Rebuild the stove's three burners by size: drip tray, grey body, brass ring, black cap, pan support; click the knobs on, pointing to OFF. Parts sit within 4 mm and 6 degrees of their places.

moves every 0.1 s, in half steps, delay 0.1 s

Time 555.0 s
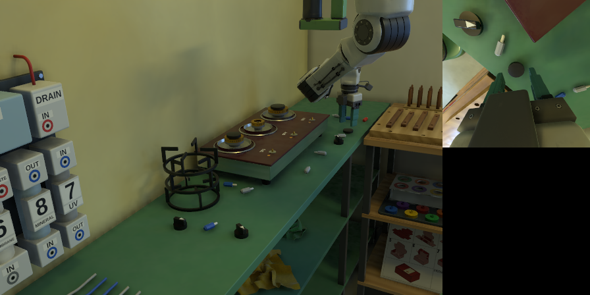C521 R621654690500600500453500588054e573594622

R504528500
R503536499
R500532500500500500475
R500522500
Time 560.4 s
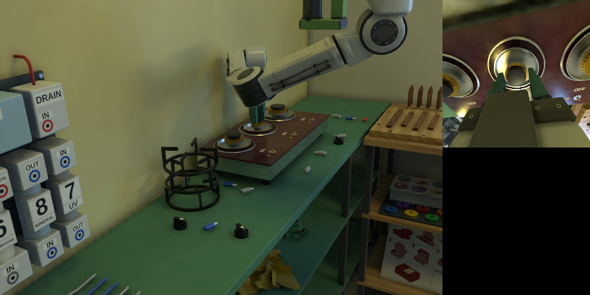C521 R527634655500600500552500585050e519581573

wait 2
R500484500
R499468497e490480497
R490456479
R479454453500498500470
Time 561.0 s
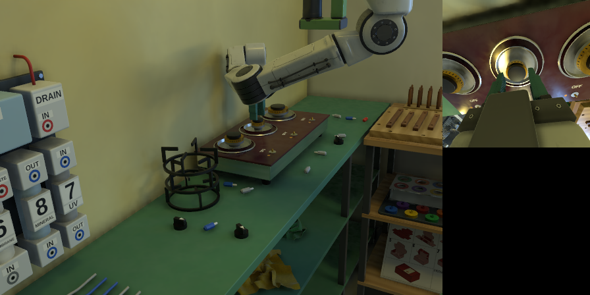C521 R527631654500600500552500585050e518579573

R465458424500494500500
R451466401500490500500e474470401
R444472389500486500500e477464385
R444476384498484499500e491478385
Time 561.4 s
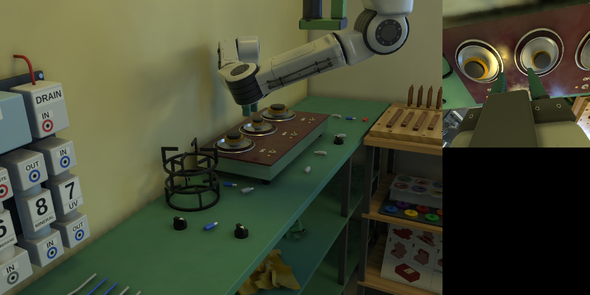C521 R519622639499600500549500587047e513575558

R446480385499482497500e499472387
R445480387498482499500e503464387
R443478386500480500500e513472395
R445480387500480500500e523484397
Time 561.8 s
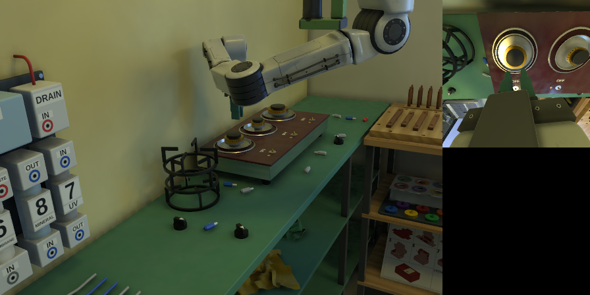C521 R506617612500600500535500594020e512568533

R445480387498480499500e528488404
R445480387498482499500e533490413
R443484386500484500500e537486413
R443490386500486500500
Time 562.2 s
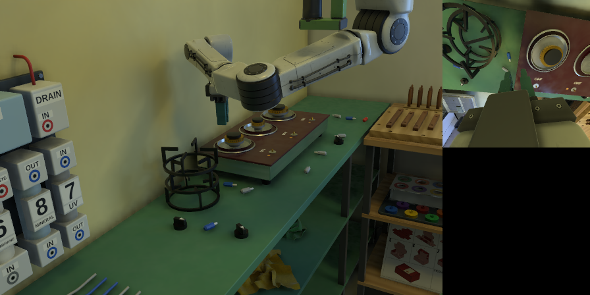C521 R494613587500600500521500598020e518566512

R449502393498490499500
R456512406498492499500
R468516435499496502500
R481514461
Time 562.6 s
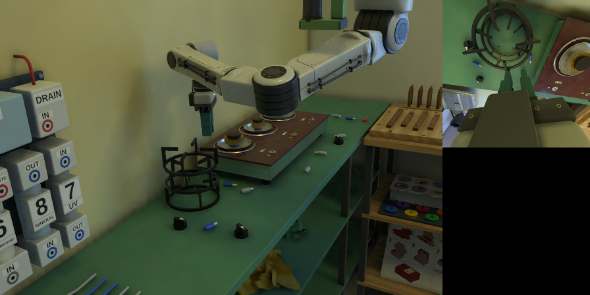C521 R483614565501600500514500599020e526565497

R491508482
hold
hold
hold
hold
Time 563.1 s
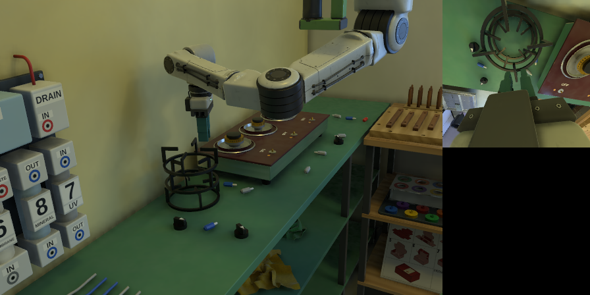C521 R481615562500600500514500599020e528566495

R501506498500502500500
R500514496500506500500e501498498
R500530496500506500500
R500540496500506500500
R500536496
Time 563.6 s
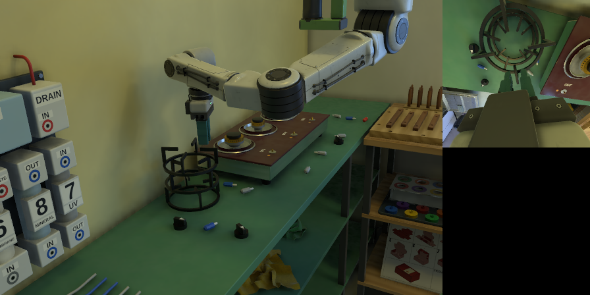C521 R481619561500600500518500598020e529566494

R499524497500500500480
R500512500
hold
R500502500
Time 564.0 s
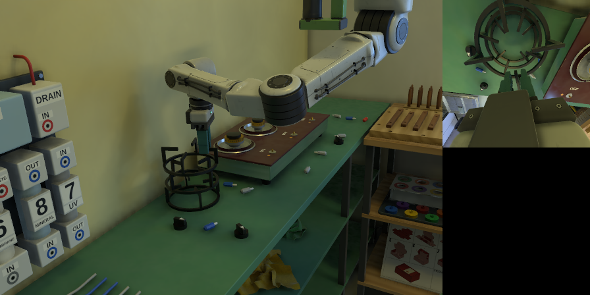C521 R481625561500600500519500598020e530570494

R500500500
hold
hold
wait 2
R502486501
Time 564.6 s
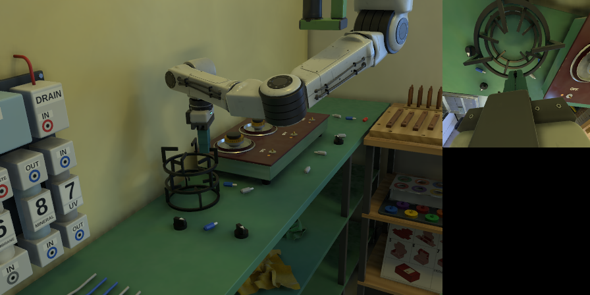C521 R481625561500600500519500598005e530570494

R503474504
R514462516500502500500
R529458535502506501500
R549464558500516500500e482486518
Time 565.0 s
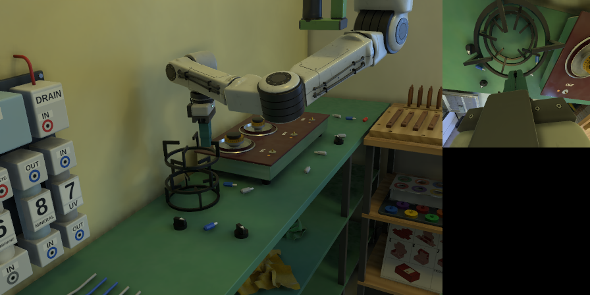C521 R482620562501600500519500598005e529568495

R563474575500528500500e474484529
R566482583499536502500
R564484582502538501500
R559486582500542500500
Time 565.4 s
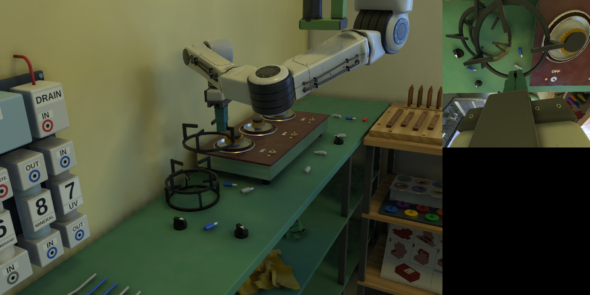C521 R496614579500600500540501592005e524565501

R557488583500544500500e465492561
R554488583502546501500e466488568
R552488583502546501500e468490571
R550488583500546500500e469490579
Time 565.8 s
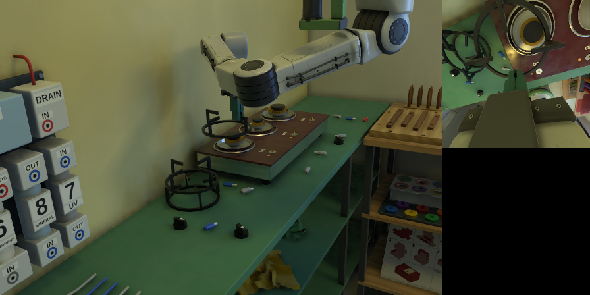C521 R509612597500600500568500573005e517564514

R546488586500546500500e471490584
R545488588502544501500e475488588
R545492592502542501500e480490593
R543496596502538501500e486492598
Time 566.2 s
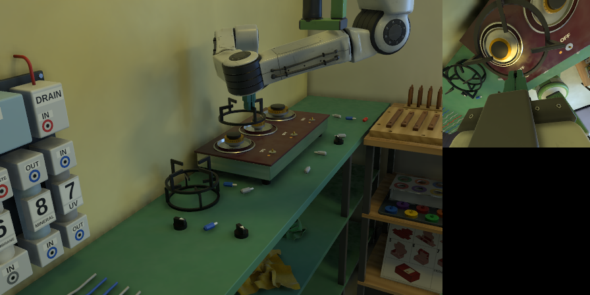C521 R519610616500600499589500546005e511562532

R542502598500534500500e492494604
R539508591500524500500e499500596
R533514582502516501500e504504581
R522514558e506506555
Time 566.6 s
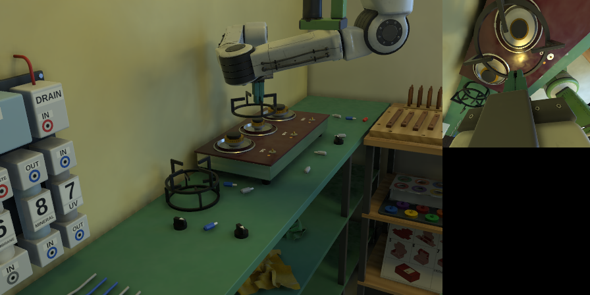C521 R528611636500600499597500525005e509561554

R513510536e505504534
R505506516
hold
hold
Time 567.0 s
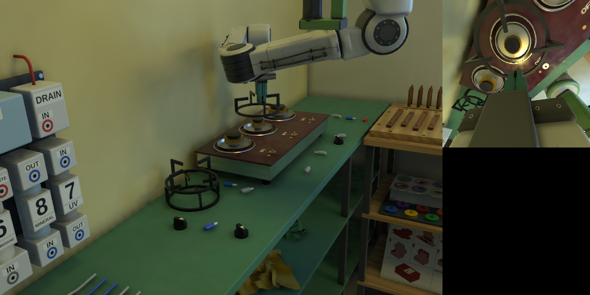C521 R530613643500600500597500523005e510561563

hold
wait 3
R501508498
R499520497
R498530499
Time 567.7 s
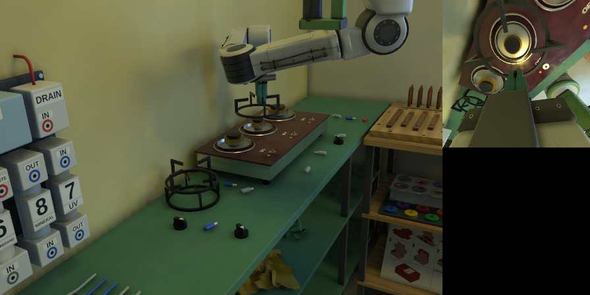C521 R530615643500600500597500523005e510562563

R500536500503500499500
R502540501
R500540500
R500538500
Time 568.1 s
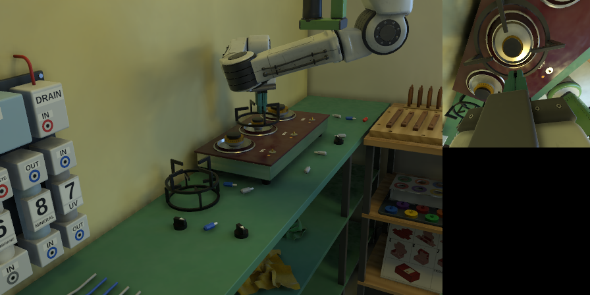C521 R530623643500600500597500523005e511567562

R500538500e504514500
R500530500
R502520501
R501510498
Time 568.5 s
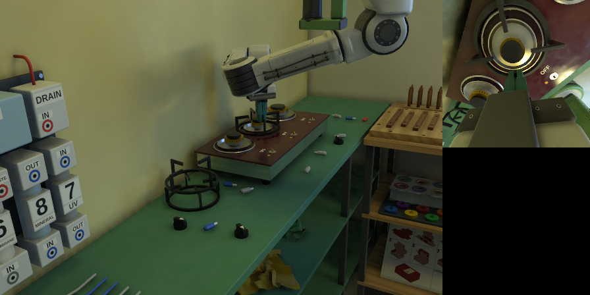C521 R530631643500600500597500524005e512571562

hold
R500498500
hold
R502500501500500500511
hold
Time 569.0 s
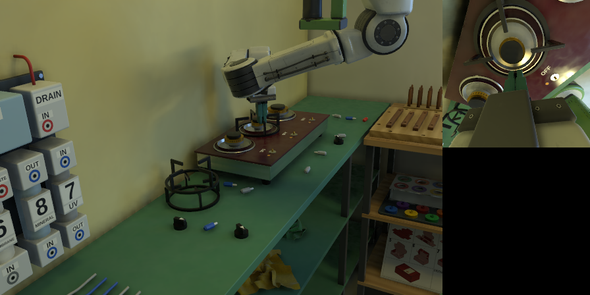C521 R530632643500600500597500524005e512571562

R500500500
hold
hold
hold
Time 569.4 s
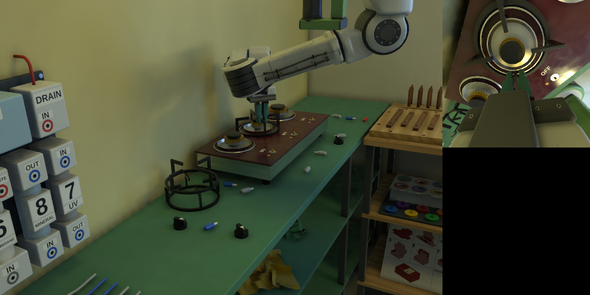C521 R530632643500600500597500524016e513571562

hold
hold
R500484500
R499468497
R490460479
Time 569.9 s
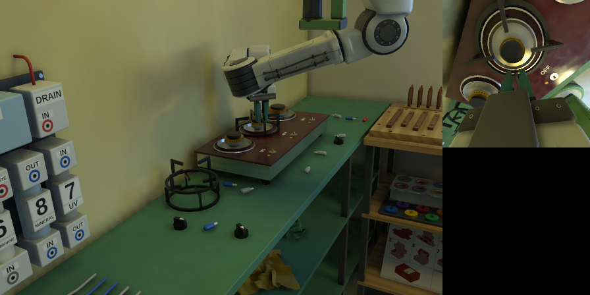C521 R530630643500600500597500524016e512571562

R476462459500498500504
R456472428500492500500e490482423
R443486404500486500500e496488397
R438494392500480500500e506498386
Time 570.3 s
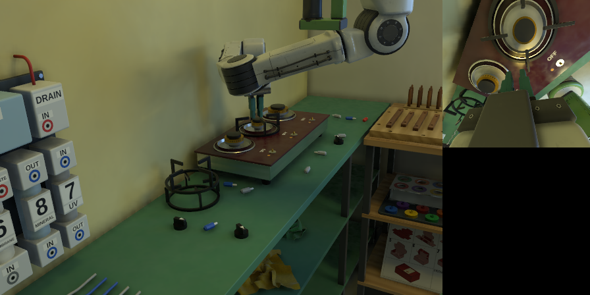C521 R523623631500600500596500527016e510567552

R439498391498476499500e514500388
R439502391498476499500e520498394
R436502391500474500500e526496396
R435502393500472500500e531498404
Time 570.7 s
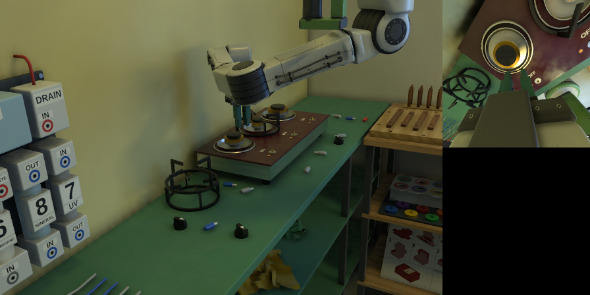C521 R509623608500600500590500543020e513567528

R438500392498472499500e534496412
R438500392498474499500e537496418
R436504391499476502500e539494423
R436506391499478502500e539494432
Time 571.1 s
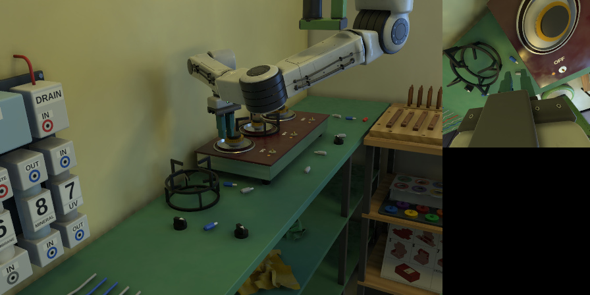C521 R497623587501600500581499559020e520566508

R436510391500480500500e540498439
R441516400500484500500e536502451
R449522411500490500500e527500464
R465520437e517502480
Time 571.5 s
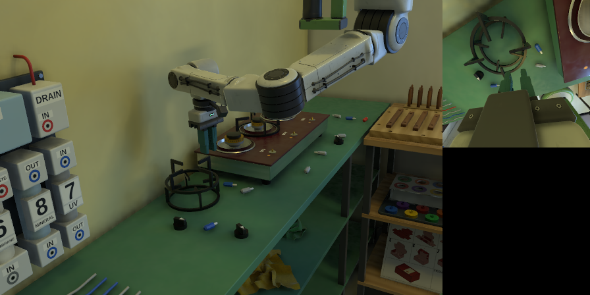C521 R482626562500600501570499571020e529566495

R479516462
R490508484
hold
hold
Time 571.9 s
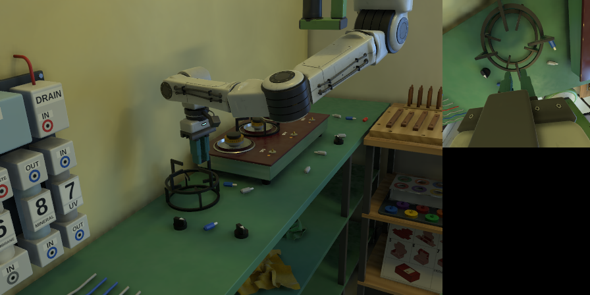C521 R478629555501600501570499571020e531567492

hold
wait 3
R501500503
hold
hold
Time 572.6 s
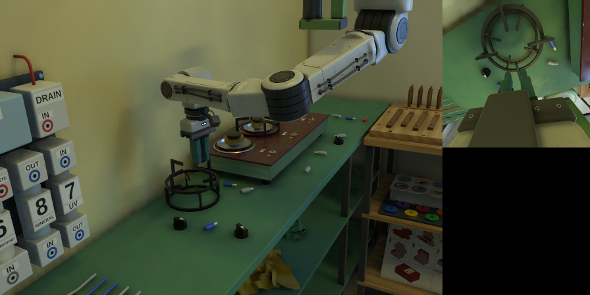C521 R478629555500600501570499571020e531567492

hold
R502504501500496500500
R503514504499492502500
R504528504499492502500
R504540504500494500500
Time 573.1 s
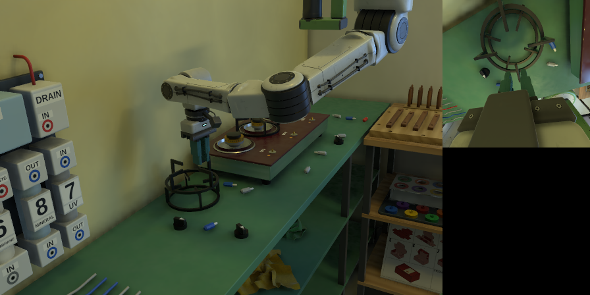C521 R478631555500600500568500573020e531568492

R502538501
R500526500500498500480
R500512500
R500506500
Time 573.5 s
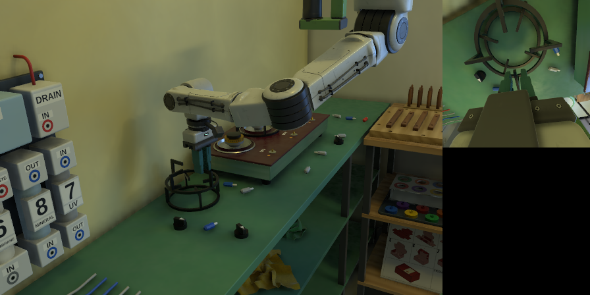C521 R479638556500600500566500575020e532572493

hold
hold
hold
hold
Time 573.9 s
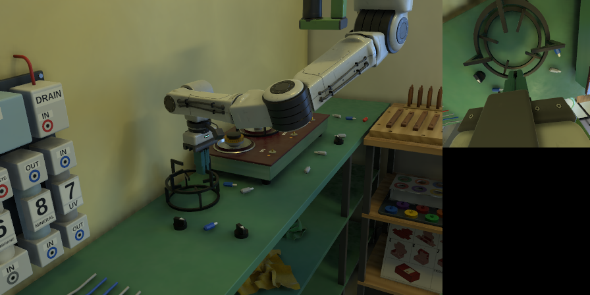C521 R479639556500600500565500576005e532572493

hold
R502482501
R504466504
R514448525500506500500e486470502
R528436550500514500500
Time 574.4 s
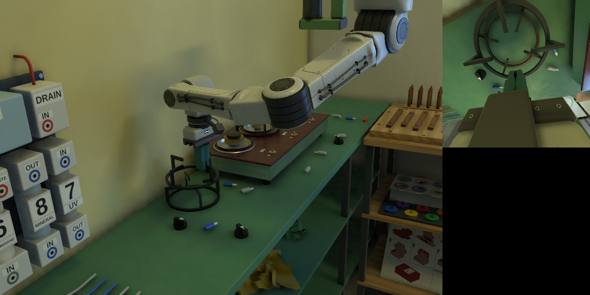C521 R479634556500600500566500575005e532571493

R541432574500524500500
R549436585500532500500
R551442591500538500500e463472542
R551446591502542501500e462472548
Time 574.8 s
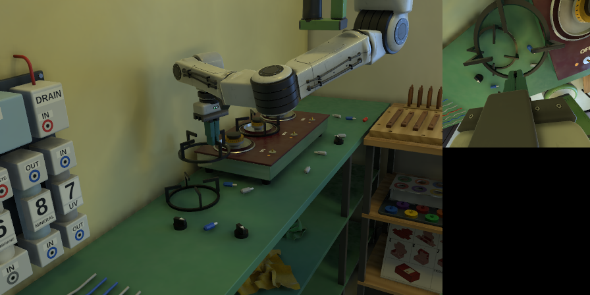C521 R488621573500600499579500561005e526564498

R551452591502544501500e461472554
R552462592501544498500e461478563
R552476592500538500500e464488571
R549494585500528500500e470500572
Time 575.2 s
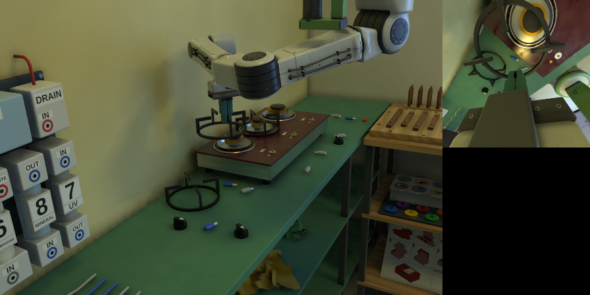C521 R498612590500600500593500536005e517559510

R535506563502514501500e481506555
R522510540e491508531
R511506519503500499500
hold
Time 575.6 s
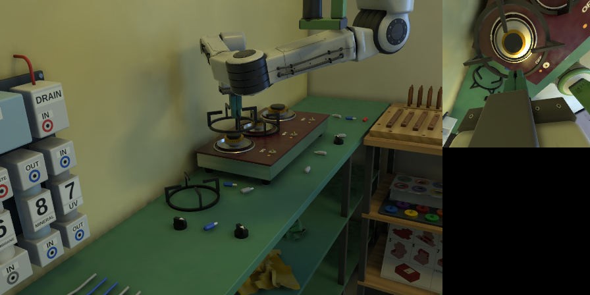C521 R506613604500600500597500524005e513559522

hold
hold
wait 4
R500508500
R500520500
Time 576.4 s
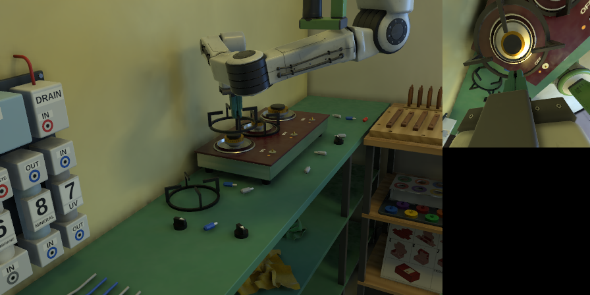C521 R506613605500600500597500523005e513559522

R500530500
R500536500
R500540500
R500540500
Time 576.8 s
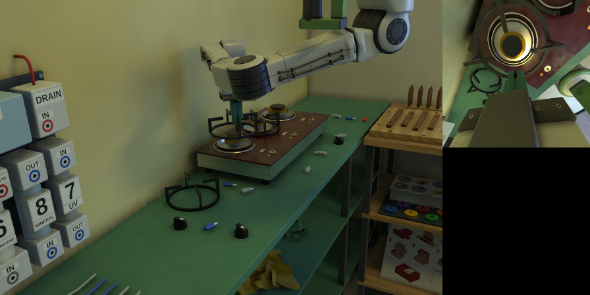C521 R506620605500600500597500523005e514563522

R500540500
R500540500
R500532500e503510499
R500520500
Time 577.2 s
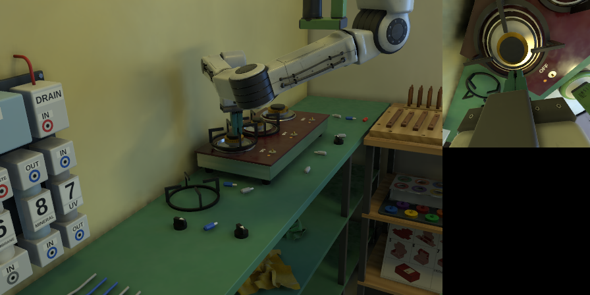C521 R506628605500600500597500523005e515569522

R500508500
hold
hold
hold
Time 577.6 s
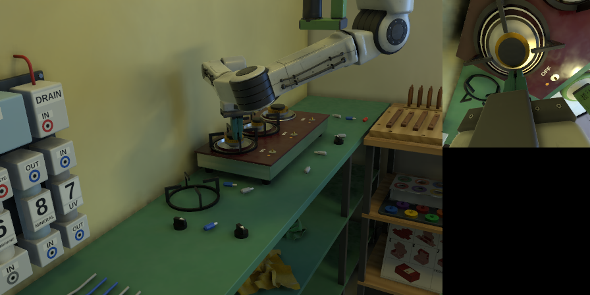C521 R506632604500600500597500523005e515569522

R502500501500500500511
hold
hold
hold
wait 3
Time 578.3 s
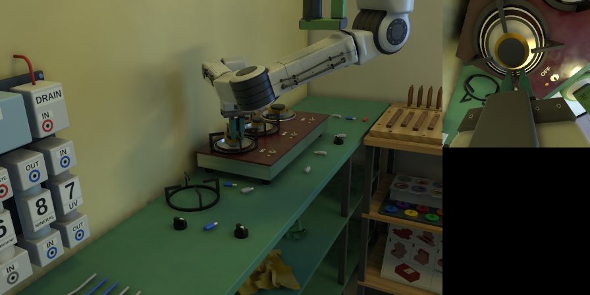C521 R506632605500600500597500523016e515569522

hold
R500484500
R497468496
R488460483500490500500
R479462467500476500504
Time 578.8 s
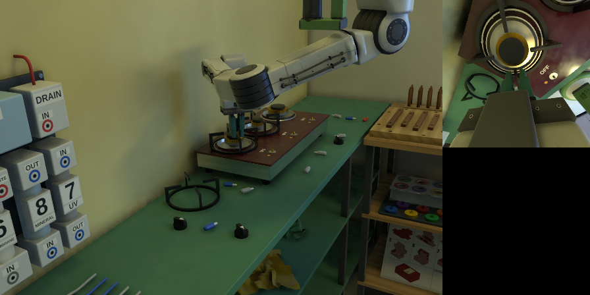C521 R506630605500600500597500523016e515568522

R472476454500456500500
R467490450500440500500
R466502452500430500500e518508464
R468508452498426499500e516506468
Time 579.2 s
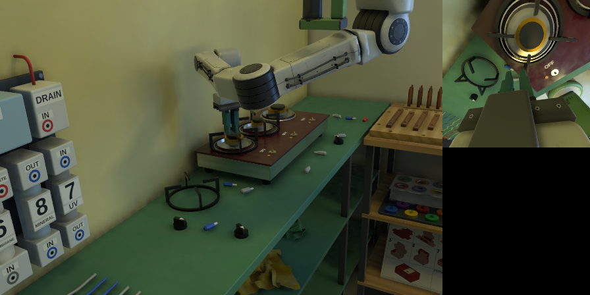C521 R500624596500600501586500551020e517567514

R470514453498424499500
R471520456500424500500
R472528457500426500500
R471536456499428502500
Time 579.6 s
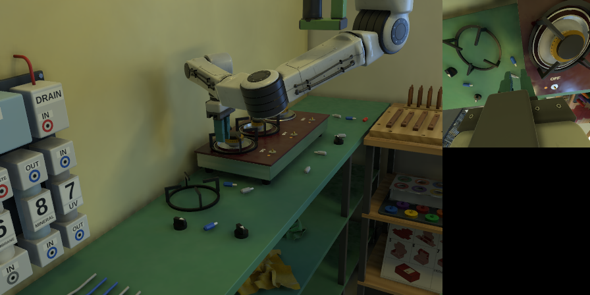C521 R494626587500600500551500586020e522570508

R471544456499430502500e523528480
R469548455500432500500e524530483
R468548452500440500500e524528483
R470544453500450500500
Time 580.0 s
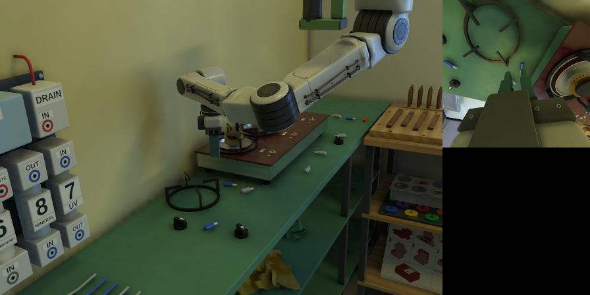C521 R488634577500600500500500600020e527577504

R475532461500470500500
R480520472
R490508484499498502500
R496502494
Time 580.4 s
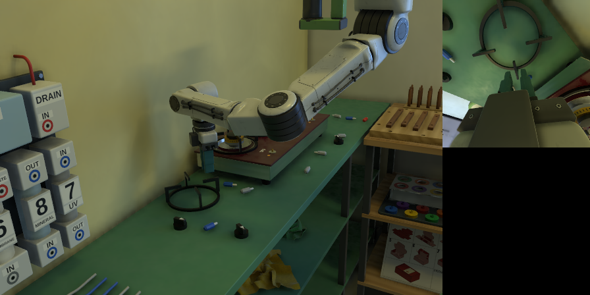C521 R481643568501600500470500595020e531581501

hold
hold
hold
R501506503
R501516503500498500500
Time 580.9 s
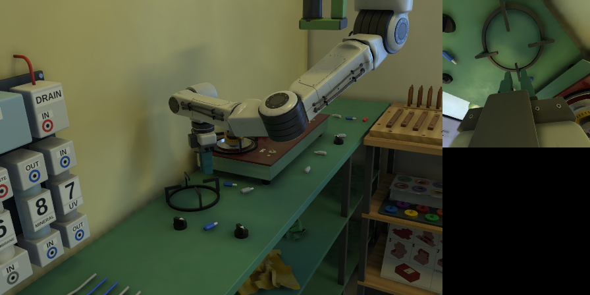C521 R481644567500600500469500595020e531581501

R501530503
R499540502500498500500
R499534502500498500500
R500524500500498500480
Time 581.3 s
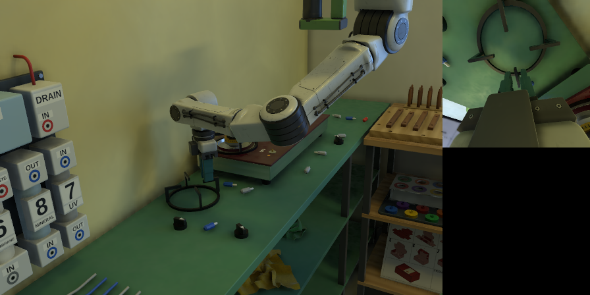C521 R481650567500600500468500595020e532584502

R502512501
R500506500
hold
hold
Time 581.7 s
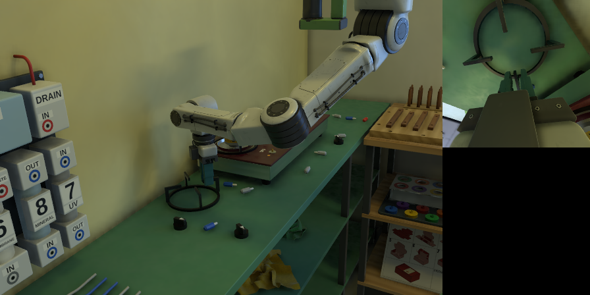C521 R481653567500600500467500594019e532586503

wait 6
R501498498
hold
hold
hold
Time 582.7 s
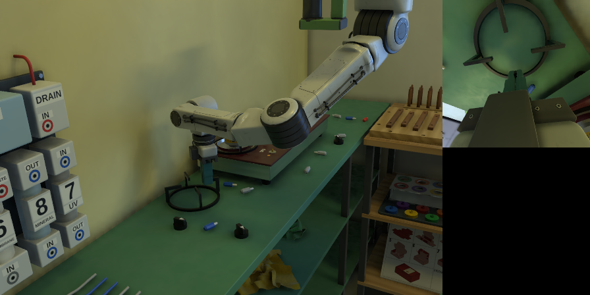C521 R481653567500600500467500594005e532586503

R500484500e496486496
R500464500
R503432504
R506406510
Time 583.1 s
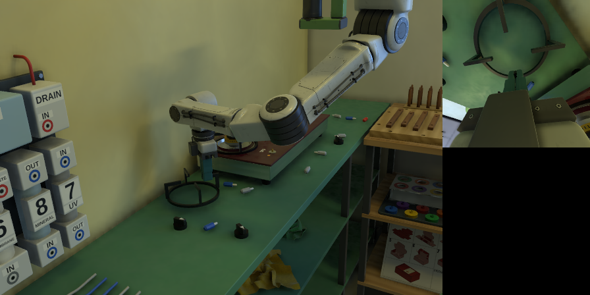C521 R481648567500600500467500594005e531584502

R511384519e477448493
R519378530e470442501
R529382544500502500500e469448513
R537394559e463440524
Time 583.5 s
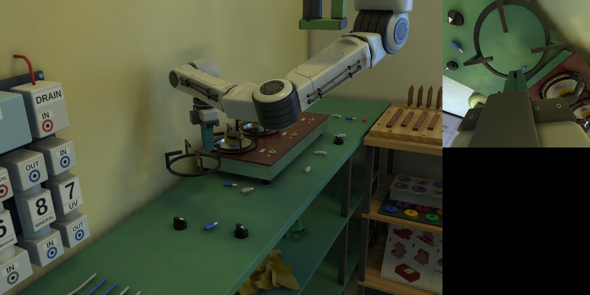C521 R483627571500600500467500594005e527574501

R550420579e457438541
R561444596500502500500e457458559
R567470606e457458568
R568486609502504501500e459464580
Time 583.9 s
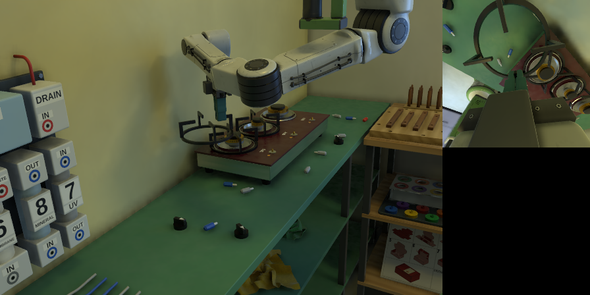C521 R496609590501600500468500595005e518563510

R567494610e466484590
R569498611500504500500e471500602
R570498609e476502609
R570498609502504501500e483500613
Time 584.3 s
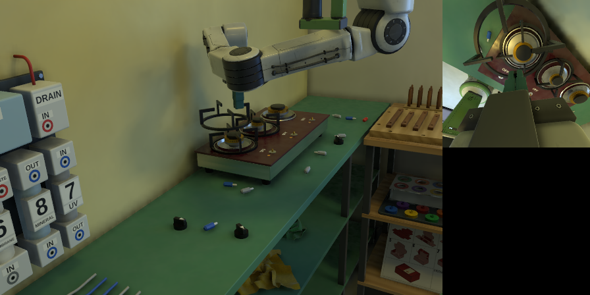C521 R511608614501600499471501596005e511558529

R570498609e491498619
R569498611501504503500e498500618
R569498611e507498623
R570498609500502500500e515494620
